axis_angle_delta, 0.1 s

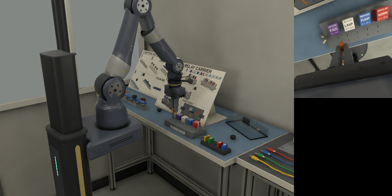R 386 -81 100, -1 -1 -100, -13 -99 1, 8. Base. Camera -637 -1034 636, 63 71 -32, 74 -67 -3

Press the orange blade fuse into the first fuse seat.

position: 0.3 1.4 -2.6; rotation: 0.94 -0.34 -0.07 0.4; gripper: 0.0
base: 0.0 0.0 0.0
